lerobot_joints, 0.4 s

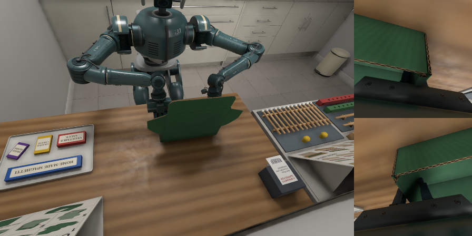R joints 90 34 -96 114 -116 81 -93, 467 -95 45, 39 0 -92, 6 100 2, 30. L joints 90 48 -100 116 63 -71 71, 484 176 23, 40 -2 -91, 5 100 0, 10. Torso joints 243. Base. Camera 957 -220 712, -59 25 -77, 27 96 10
{"right_j1.pos": 90.2, "right_j2.pos": 34.0, "right_j3.pos": -96.4, "right_j4.pos": 114.5, "right_j5.pos": -115.6, "right_j6.pos": 81.2, "right_j7.pos": -92.6, "right_grip.pos": 27, "left_j1.pos": 89.8, "left_j2.pos": 48.1, "left_j3.pos": -100.4, "left_j4.pos": 115.6, "left_j5.pos": 62.6, "left_j6.pos": -71.4, "left_j7.pos": 70.8, "left_grip.pos": 9, "t1.pos": 243.4, "forward.pos": 0.0, "left.pos": 0.0, "turn_left.pos": 0.0}

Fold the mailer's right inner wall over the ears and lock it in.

{"right_j1.pos": 89.5, "right_j2.pos": 35.4, "right_j3.pos": -97.9, "right_j4.pos": 116.5, "right_j5.pos": -119.6, "right_j6.pos": 80.8, "right_j7.pos": -91.0, "right_grip.pos": 10, "left_j1.pos": 89.0, "left_j2.pos": 48.0, "left_j3.pos": -101.0, "left_j4.pos": 115.4, "left_j5.pos": 61.2, "left_j6.pos": -70.6, "left_j7.pos": 71.4, "left_grip.pos": 8, "t1.pos": 242.7, "forward.pos": 0.0, "left.pos": -0.1, "turn_left.pos": 0.0}
